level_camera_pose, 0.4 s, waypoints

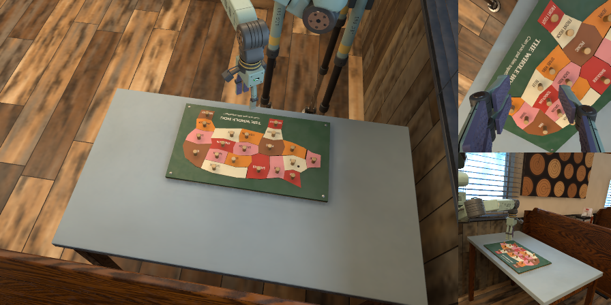R 62 888 739, 0 100 0, 43 0 -91, 60. Base. Camera 1069, 0 86 51, 100 0 0
R515722435500600500543500409060 B500500500

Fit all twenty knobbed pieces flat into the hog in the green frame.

R528722431500600500543500410060
